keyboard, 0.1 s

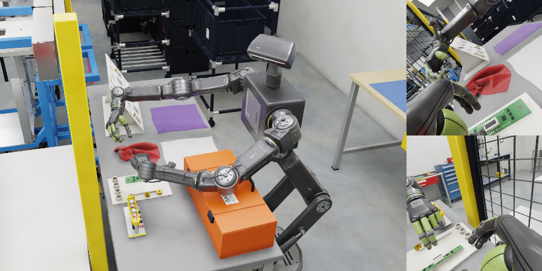R -310 1115 1653, 54 66 -52, -61 -12 -78, 40, tips 15 19 125, 24 74 125, 7 74 125, -10 40 66, -22 39 59. L -210 1180 1500, -11 92 39, 28 40 -87, 33, tips 15 -24 124, 23 -70 125, 6 -73 125, -10 -40 66, -22 -39 60. Base. Camera 1257, 2 55 83, 100 -3 0

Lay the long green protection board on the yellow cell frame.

L> f1 w2 e1 x6 thumb 0 5 1 middle 0 1 0 ring 0 0 2 little 0 1 1
